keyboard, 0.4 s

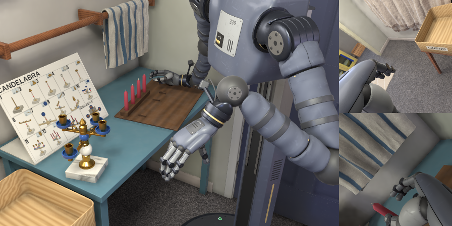R -61 782 1744, -91 3 -40, -40 0 92, 34, tips 15 23 124, 24 71 126, 6 72 125, -10 40 66, -21 39 60. L 54 570 741, 0 100 0, 92 0 40, 96, tips 15 12 123, 21 -105 124, 4 -107 125, -13 -107 122, -28 -104 102. Base. Camera 882, 1 49 87, 100 -3 0

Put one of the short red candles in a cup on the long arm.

R> a17 f1 s8 l1
